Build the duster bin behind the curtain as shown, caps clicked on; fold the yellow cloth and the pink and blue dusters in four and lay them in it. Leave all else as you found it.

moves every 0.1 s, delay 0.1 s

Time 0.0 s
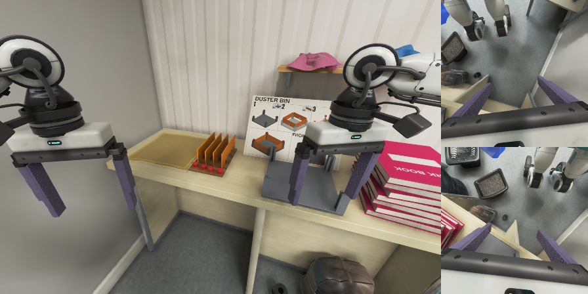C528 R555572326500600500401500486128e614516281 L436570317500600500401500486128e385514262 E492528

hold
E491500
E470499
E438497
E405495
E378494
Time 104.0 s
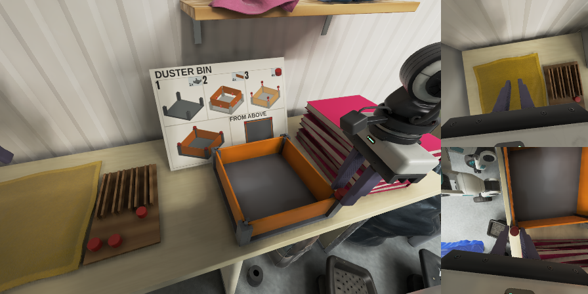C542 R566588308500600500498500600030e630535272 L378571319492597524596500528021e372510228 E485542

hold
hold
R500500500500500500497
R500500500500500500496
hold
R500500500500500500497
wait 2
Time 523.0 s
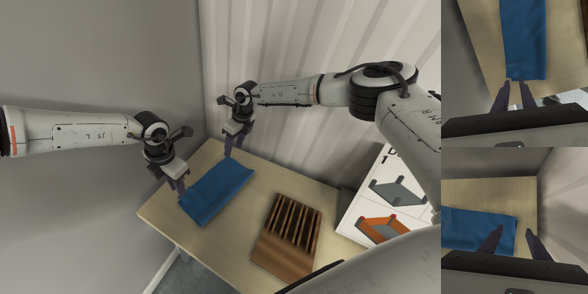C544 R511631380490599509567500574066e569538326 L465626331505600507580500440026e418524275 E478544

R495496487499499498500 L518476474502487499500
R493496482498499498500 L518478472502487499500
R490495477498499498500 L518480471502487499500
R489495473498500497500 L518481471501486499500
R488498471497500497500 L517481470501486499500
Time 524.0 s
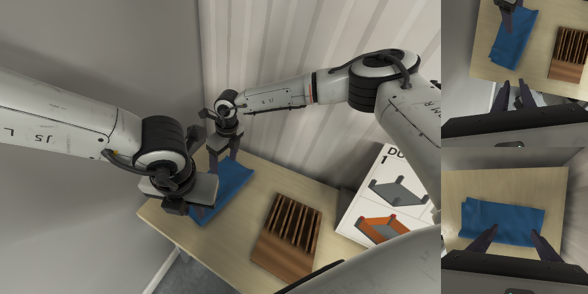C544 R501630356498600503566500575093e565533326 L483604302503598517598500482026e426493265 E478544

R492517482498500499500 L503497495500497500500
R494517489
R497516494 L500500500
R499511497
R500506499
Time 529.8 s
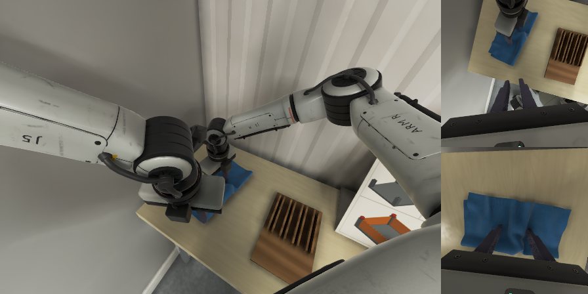C544 R496646348499600500566500575067e558541327 L484602299502598518599500487026e428491263 E478544

R501506499500500499497
hold
R502506499499500500497
hold
R502506500500500500497
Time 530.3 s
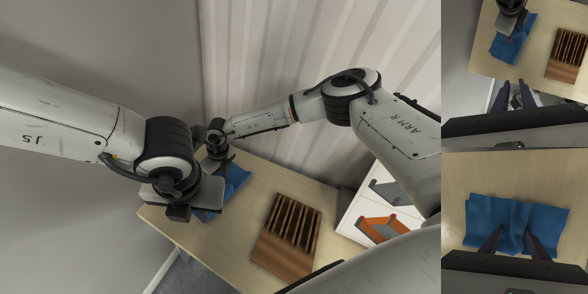C544 R496646348500600500566500575061e558541327 L484602299502598518599500487026e428491264 E478544

hold
R501505499500500500497
hold
R501506499499500499497
hold
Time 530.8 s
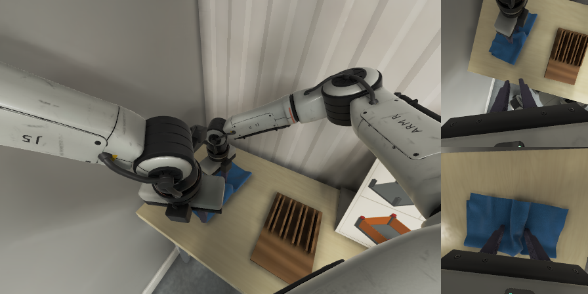C544 R496646348499600500566500575053e558541327 L484602299502598518599500487026e428491263 E478544

R502506499500500500497
hold
R502506499499500500497
hold
R502506499500500499497
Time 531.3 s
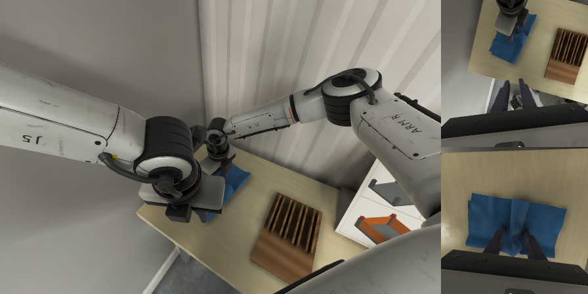C544 R496646348499600500566500576048e558541327 L484602299502598518599500487026e428491263 E478544

R501505499
R501505499499500500497
hold
R502506499500501500497
hold
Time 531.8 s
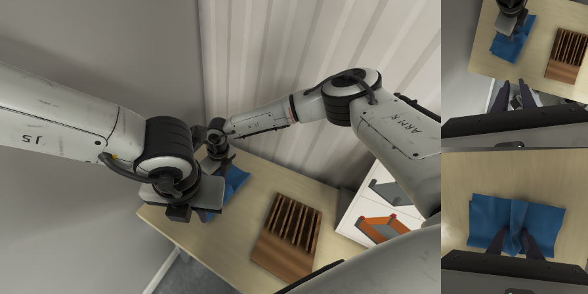C544 R496646348500600500566500575040e558541327 L484602299502598518599500487026e428491263 E478544

R501506499499500499497
hold
R501506499500500500497
hold
R502506499500500500497
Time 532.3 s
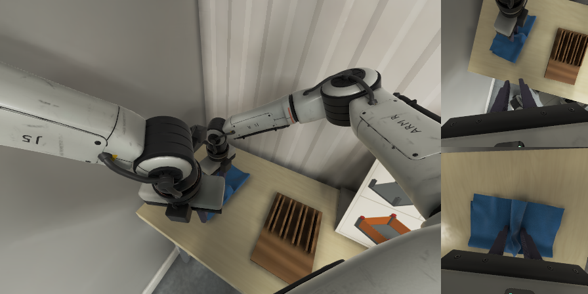C544 R496646348500600500566500575035e558541327 L484602299502598518599500487026e428491263 E478544

hold
R502506499499500499497
R502507499
R502507499500500500497
hold
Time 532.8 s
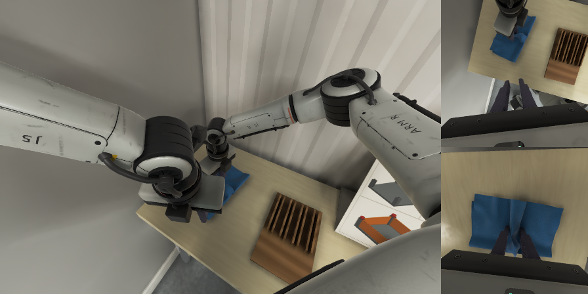C544 R496646348500600500566500575027e558541327 L484602299502598518599500487026e428491264 E478544

R502506499499500500497
R502506499499500499500
R501506499500500499497
hold
R502507499499500500497
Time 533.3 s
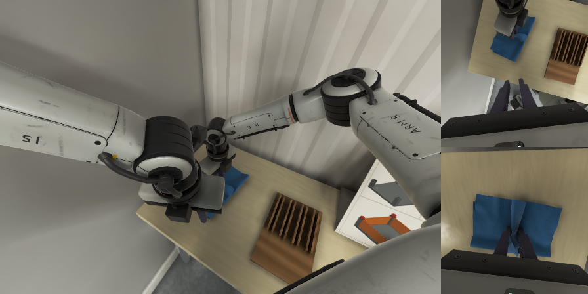C544 R496646348500600500566500575022e558541327 L484602299502598518599500487026e428491264 E478544

R502506499
R502506499500501500497
hold
R501506499499500499497
hold
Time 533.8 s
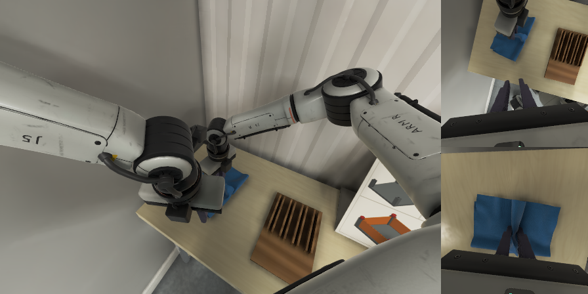C544 R496646348500600500566500575015e558541327 L484602299502598518599500487026e428491264 E478544

R501506498500500500497
hold
R501506499499500500497
hold
hold
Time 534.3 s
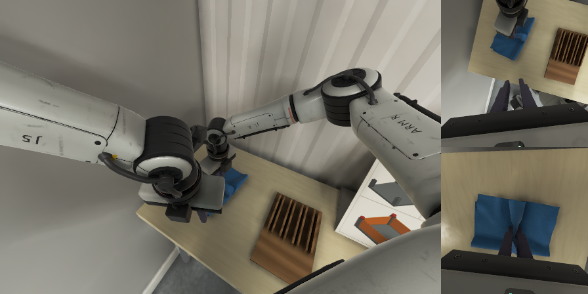C544 R496646348500600500566500575011e558541327 L484602299502598518599500487026e428491263 E478544

hold
hold
R501505498
hold
hold
R501505499500500500496
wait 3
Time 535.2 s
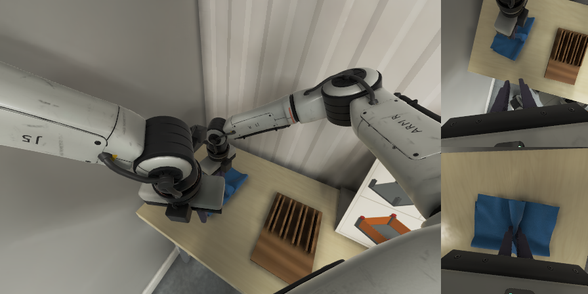C544 R496646348500600500566500575006e558541327 L484602299502598518599500487026e428491263 E478544

R501504499499500500497
hold
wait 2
R501501499
R501498499500500499500
R500492499
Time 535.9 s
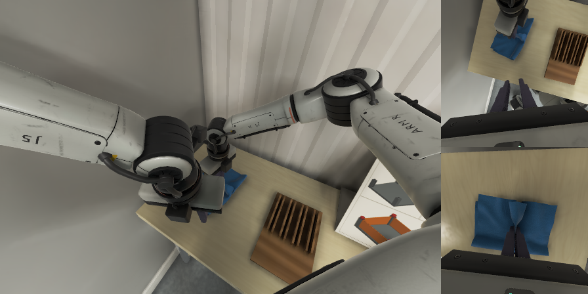C544 R497646348500600500566500575003e559541327 L484602299502598518599500487026e428491263 E478544

R499487499
R500482500
R500480500
R500479500
R500479500
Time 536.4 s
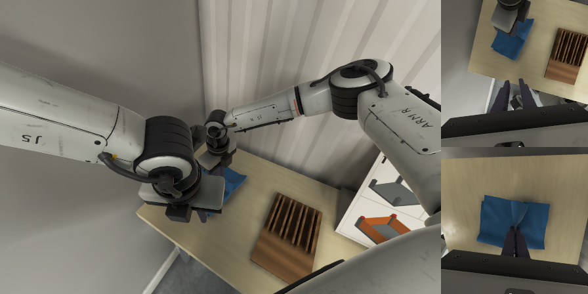C544 R496638347500600500566500575003e560537327 L484602299502598517599500487026e428491263 E478544

R499479500
R499479500500499500500
R499479500
R500479499499499499500
R499479499499498499500
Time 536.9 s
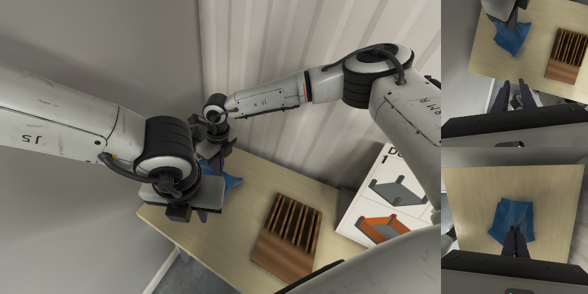C544 R496627347500600500565500576003e563531326 L484602299502598517599500487026e428491263 E478544

R498479500500498500500
R499479500
R499480499500499500500
R499482499
R499485500500499500500
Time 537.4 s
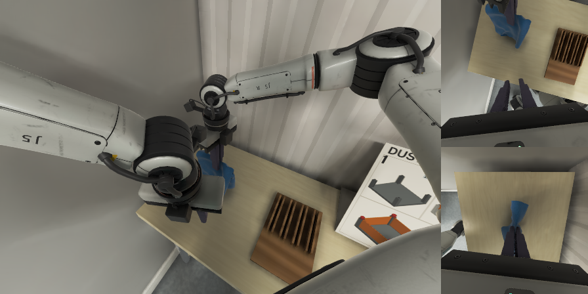C544 R496615347500600500563500577003e564526326 L484602299502598517599500487026e428491263 E478544

R499489500500499500500e499493499
R500493500e498493499
R500496500
hold
hold
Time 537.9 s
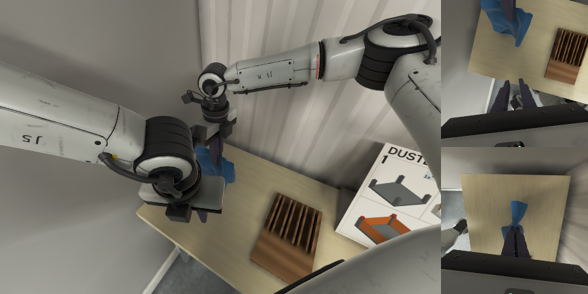C544 R495609347500600500562500578003e564522325 L485602299502598517599500487026e428491263 E478544

hold
hold
R500501500500499500500
hold
hold
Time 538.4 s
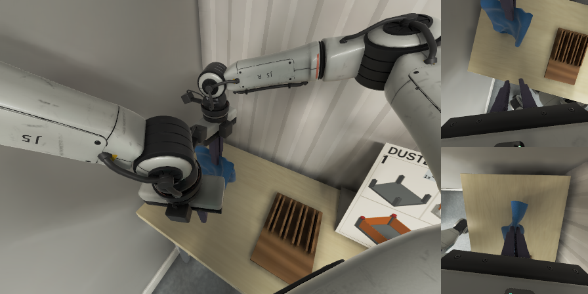C544 R495609347500600500562500579003e564522325 L484602299502598517599500487026e428491263 E478544

hold
hold
hold
hold
hold
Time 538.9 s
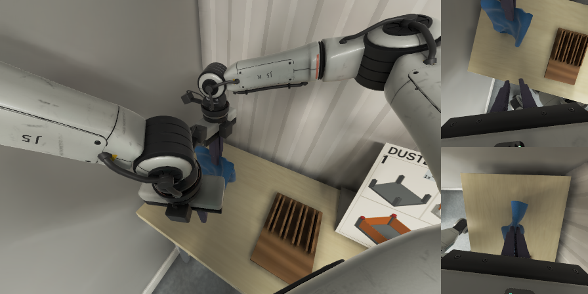C544 R495610347500600500562500579003e564522325 L484602299502598517599500487026e428491263 E478544

hold
hold
hold
hold
hold
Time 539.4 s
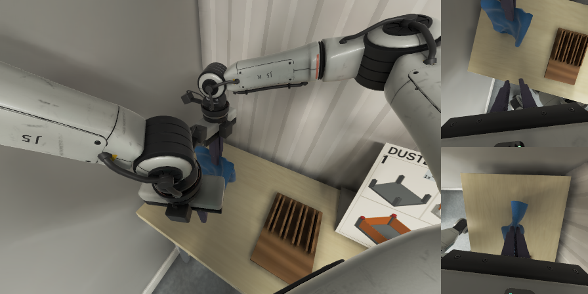C544 R495610347500600500562500579003e564522325 L484602299502598517599500487026e428491263 E478544

hold
hold
R501498500500498500500
R503495499500496500500
R505493498500493500500
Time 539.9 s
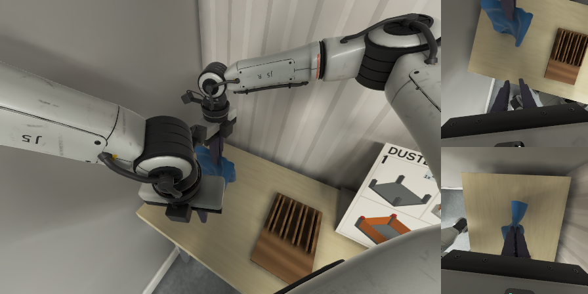C544 R496609347500600500560500580003e564522325 L485602299502598517599500487026e428491263 E478544

R506492498500490500500
R508490497500487500500
R510487497500485500500
R511486497499485500500
R510487496499485500500
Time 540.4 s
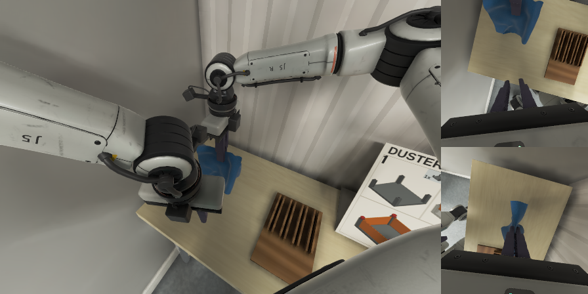C544 R500603346500600500541500591003e569520324 L484602299502598517599500487026e428491263 E478544

R510487496500484499500
R510487497500484500500
R510487497500485500500
R510487497500485500500
R510486496500484500500
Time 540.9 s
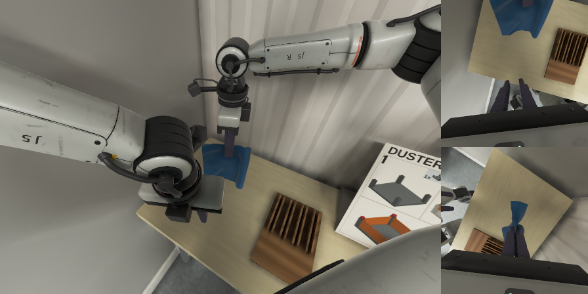C544 R505596344500600500513500599003e576518322 L484602299502598517599500487026e428491263 E478544

R510487496499484500500
R510487496499485499500
R510487496500485499500
R510489496500485500500
R509491495500485500500e510496495
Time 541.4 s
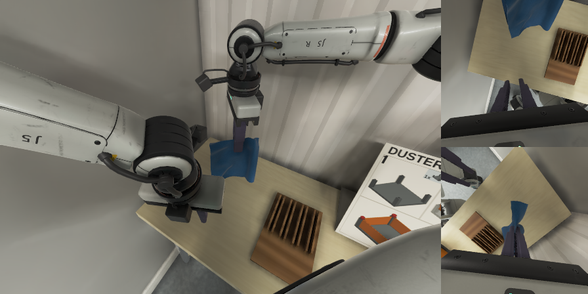C544 R511589342500600500483500599003e582517320 L485602299502598517599500487026e428491263 E478544

R508493494500484500500e509496495
R507494493500484500500
R507495492499485500500
R507495492499485500500
R507496492500485500500
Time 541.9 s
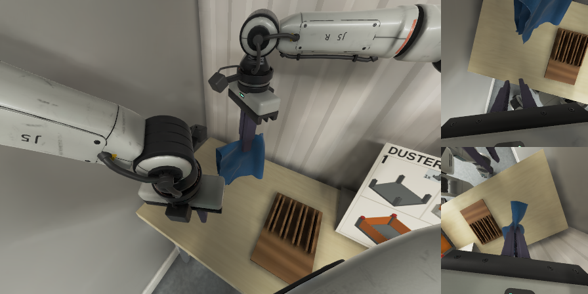C544 R515585338500600500456500590003e587516317 L484602299502598517599500487026e428491263 E478544

R507496492500484500500
R507496492500484499500
R507496492500485499500
R507495492500485500500
R508495492499484500500
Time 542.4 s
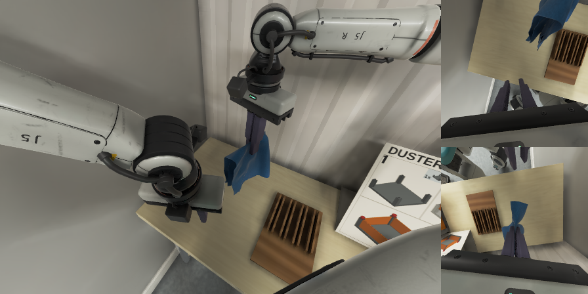C544 R519583334500600500431500573003e591516315 L485602299502598517599500487026e428491263 E478544

R507496492499484500500
R506497491500485500500e508498495
R507497491500485500500
R506497490500485500500
R506497489500485500500
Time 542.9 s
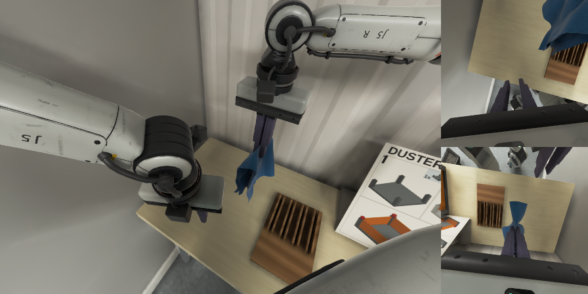C544 R523581329500600500413500550003e596517313 L484602299502598517599500487026e428491263 E478544

R506497489500484500500
R505497488499484500500
R505497488499485499500
R505498488500485499500
R505498489500485500500
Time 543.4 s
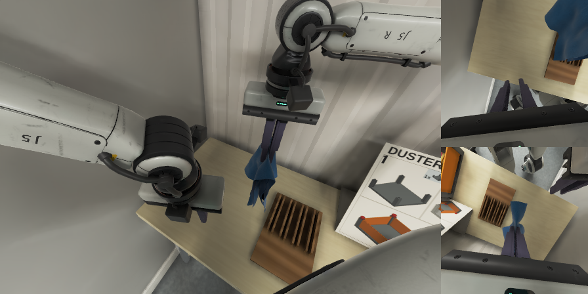C544 R526579323500600500403500523003e599518311 L484602299502598517599500487026e428491263 E478544

R505498490500487500500
R504498491499489500500
R502499494499491500500
R502499496500494500500
R501499497500497500500
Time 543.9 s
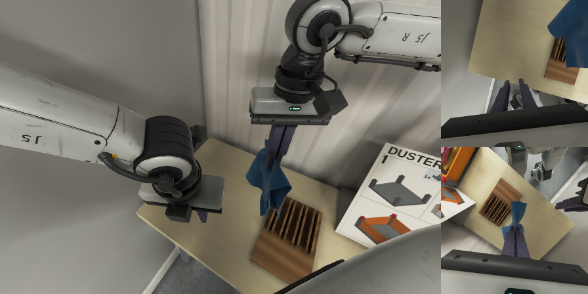C544 R528579318500600500400500501003e602519310 L484602299502598517599500487026e428491263 E478544

hold
R500500500
hold
hold
hold
